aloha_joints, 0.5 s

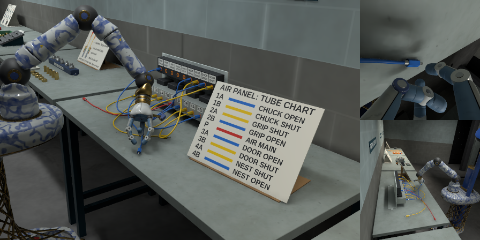R joints 14 49 -19 98 -34 48 126, 388 -360 43, -40 -50 -77, -48 -60 64, 28, tips 0 28 102, 17 9 146, -17 9 147. Torso joints 564. Base. Camera -236 -1452 609, 56 75 -36, 81 -59 2
[0.253, 0.847, -0.339, 1.707, -0.591, 0.841, 2.194, 0.20, 0.000, 0.028, 0.102, 0.017, 0.009, 0.146, -0.017, 0.009, 0.147, 0.564, 0.000, 0.000, 0.000]

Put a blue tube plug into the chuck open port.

[0.486, 0.785, -0.179, 1.750, -0.436, 0.677, 1.963, 0.20, 0.000, 0.029, 0.102, 0.017, 0.010, 0.146, -0.017, 0.009, 0.147, 0.564, 0.000, 0.000, 0.000]
